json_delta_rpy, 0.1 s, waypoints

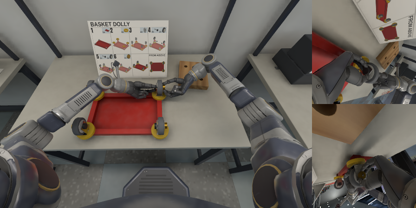R 534 -47 87, -1 100 -1, -61 -1 -79, 20, tips 15 30 124, 23 65 124, 6 64 124, -10 43 56, -22 42 51. L 532 13 86, 1 -100 -1, -38 -1 92, 18, tips 15 -30 124, 24 -64 125, 6 -63 125, -10 -43 56, -22 -41 51. Base. Head 0 57. Camera 104 0 598, 54 0 -84, 0 -100 0

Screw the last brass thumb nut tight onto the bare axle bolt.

{"right": {"position": {"x": 0.0, "y": 2.0, "z": -2.0}, "rotation": {"roll": 0.4, "pitch": -16.8, "yaw": 0.2}, "grip": 0.22, "thumb": {"thumb_x": 0.1, "thumb_y": -1.8, "thumb_z": 0.0}, "index": {"index_x": -0.2, "index_y": 1.6, "index_z": 0.0}, "middle": {"middle_x": 0.2, "middle_y": 1.9, "middle_z": 0.0}, "ring": {"ring_x": -0.1, "ring_y": 0.3, "ring_z": -0.1}, "little": {"little_x": 0.6, "little_y": -0.4, "little_z": 0.7}}, "left": {"position": {"x": 1.8, "y": 0.0, "z": 0.0}, "rotation": {"roll": -0.7, "pitch": 14.4, "yaw": -0.1}, "grip": 0.04, "thumb": {"thumb_x": 0.4, "thumb_y": -15.4, "thumb_z": -5.0}, "index": {"index_x": -1.1, "index_y": 7.5, "index_z": -2.1}, "middle": {"middle_x": 0.2, "middle_y": 6.0, "middle_z": -3.2}, "ring": {"ring_x": -0.1, "ring_y": -0.2, "ring_z": -0.1}, "little": {"little_x": 0.4, "little_y": 0.0, "little_z": -0.1}}, "base": {"forward": 0.0, "left": -0.1, "turn_left": 0.0}, "head": {"pan": 0.2, "tilt": -0.5}}
